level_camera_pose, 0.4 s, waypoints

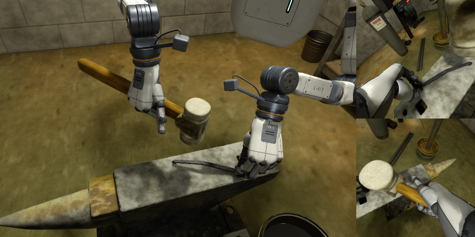R 0 437 444, 50 85 19, -50 46 -74, 0, tips 64 97 78, 21 32 76, 5 29 63, -12 29 57, -27 33 62. L 186 515 353, -15 99 4, 6 -4 100, 6, tips 15 -36 125, 23 -57 126, 7 -57 125, -10 -40 66, -21 -39 60. Camera 539, 4 71 70, 100 -6 0
R500609361550585519450546426000t500500500i500500500m500500500r500500500l500500500 L547629338485599504506496600006t500500500i500500500m500500500r500500500l500500500

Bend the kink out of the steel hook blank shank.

R500608361551584516451544425000t500499501i500499490m501504494r500503495l500501497 L547632338485599504506497600006t500500499i500499500
